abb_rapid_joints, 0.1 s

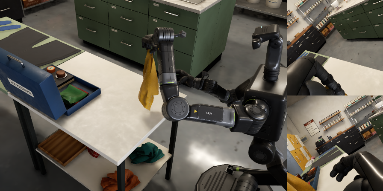R joints 38 9 -49 122 -34 -68 116, 538 29 151, 72 67 -21, 70 -66 27, 42, tips 15 18 124, 24 75 125, 6 75 125, -10 40 66, -21 39 59. L joints 108 36 -50 83 83 -85 10, 586 147 357, 18 -17 -97, -77 59 -25, 0, tips 10 -55 119, 22 -43 123, 3 -67 126, -10 -43 56, -22 -42 51. Torso joints 179. Base. Camera 2 1226 1044, 40 -68 -61, -85 -52 3
T_ROB_R: MoveAbsJ [38.0,8.8,-48.9,122.4,-34.3,-68.1,115.7], vmax, fine, tool0;
T_ROB_R: g_MoveTo 42.4;
T_ROB_R: Set_thumb [15.3,17.8,124.4];
T_ROB_R: Set_index [23.5,75.3,125.5];
T_ROB_R: Set_middle [6.3,75.2,125.0];
T_ROB_R: Set_ring [-9.8,40.1,66.2];
T_ROB_R: Set_little [-21.3,39.3,59.4];
T_ROB_L: MoveAbsJ [108.5,35.9,-50.1,82.6,83.5,-84.6,10.0], vmax, fine, tool0;
T_ROB_L: g_MoveTo 0.0;
T_ROB_L: Set_thumb [10.5,-55.3,119.0];
T_ROB_L: Set_index [21.5,-42.6,122.9];
T_ROB_L: Set_middle [3.4,-67.3,126.2];
T_ROB_L: Set_ring [-10.3,-43.2,55.9];
T_ROB_L: Set_little [-22.0,-42.2,50.9];
Set_torso [179.4];
Set_base [0.0,0.0,0.0];

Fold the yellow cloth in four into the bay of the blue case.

T_ROB_R: MoveAbsJ [37.7,9.6,-48.7,122.6,-33.6,-66.7,116.2], vmax, fine, tool0;
T_ROB_R: g_MoveTo 42.2;
T_ROB_R: Set_thumb [15.3,17.6,124.5];
T_ROB_R: Set_index [23.6,76.0,125.5];
T_ROB_R: Set_middle [6.4,76.1,125.1];
T_ROB_R: Set_ring [-9.8,39.9,65.6];
T_ROB_R: Set_little [-21.0,38.7,59.1];
T_ROB_L: MoveAbsJ [107.7,35.6,-48.3,79.9,87.7,-85.3,2.1], vmax, fine, tool0;
T_ROB_L: Set_thumb [17.2,-64.5,114.8];
T_ROB_L: Set_index [20.2,-37.2,120.7];
T_ROB_L: Set_middle [4.0,-59.5,123.3];
T_ROB_L: Set_ring [-10.6,-42.9,55.6];
T_ROB_L: Set_little [-21.6,-42.1,50.8];
Set_base [0.1,0.0,0.0];
